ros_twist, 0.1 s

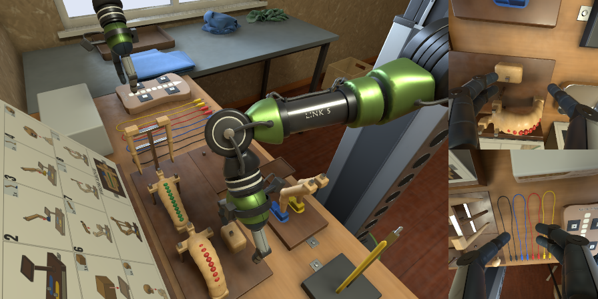R 647 -298 205, -1 0 -100, 14 -99 0, 41, tips 0 -30 145, 12 28 146, -12 28 146. L 524 165 74, 0 -1 -100, -13 99 -1, 81, tips 0 49 145, 12 -48 146, -12 -48 146. Base. Camera 669 382 558, -30 -66 -69, -92 40 2

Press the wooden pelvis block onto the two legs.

right_twist: {linear: {x: 0.000, y: 0.000, z: 0.000}, angular: {x: 0.00, y: 0.00, z: 0.00}}
right_gripper: {position: 0.041}
right_thumb: {thumb_x: 0.000, thumb_y: 0.000, thumb_z: 0.000}
right_index: {index_x: 0.000, index_y: 0.000, index_z: 0.000}
right_middle: {middle_x: 0.000, middle_y: 0.000, middle_z: 0.000}
left_twist: {linear: {x: 0.008, y: -0.047, z: -0.061}, angular: {x: 0.05, y: -0.05, z: -0.03}}
left_gripper: {position: 0.081}
left_thumb: {thumb_x: 0.000, thumb_y: 0.000, thumb_z: 0.000}
left_index: {index_x: 0.000, index_y: 0.000, index_z: 0.000}
left_middle: {middle_x: 0.000, middle_y: 0.000, middle_z: 0.000}
cmd_vel: {linear: {x: 0.000, y: 0.000}, angular: {z: 0.00}}
